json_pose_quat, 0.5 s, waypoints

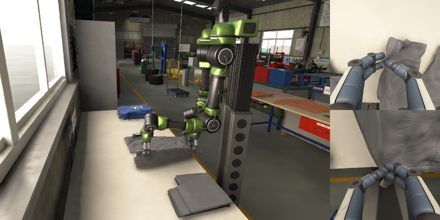R 174 90 88, 1 -3 -100, 36 -93 3, 0, tips 0 -6 142, 12 7 145, -12 6 144. L 482 241 126, 8 0 -100, 34 -94 3, 0, tips 0 5 141, 12 -9 145, -12 -8 144. Base. Camera 366 1430 746, 0 -96 -28, -100 -1 3
{"right": {"position": [0.174, 0.090, 0.088], "rotation": [0.014, 0.983, 0.182, 0.004], "gripper": 0.000, "thumb": [0.000, -0.006, 0.142], "index": [0.012, 0.007, 0.145], "middle": [-0.012, 0.006, 0.144]}, "left": {"position": [0.482, 0.241, 0.126], "rotation": [0.009, 0.984, 0.173, 0.041], "gripper": 0.000, "thumb": [0.000, 0.005, 0.141], "index": [0.012, -0.009, 0.145], "middle": [-0.012, -0.008, 0.144]}, "base": [0.000, 0.000, 0.000]}

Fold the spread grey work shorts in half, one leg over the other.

{"right": {"position": [0.180, 0.070, 0.127], "rotation": [-0.010, 0.983, 0.182, 0.002], "thumb": [0.000, 0.016, 0.128], "index": [0.012, -0.012, 0.135], "middle": [-0.012, -0.012, 0.134]}, "left": {"position": [0.496, 0.203, 0.186], "rotation": [-0.017, 0.983, 0.176, 0.057], "thumb": [0.000, -0.015, 0.129], "index": [0.012, 0.010, 0.135], "middle": [-0.012, 0.010, 0.135]}}
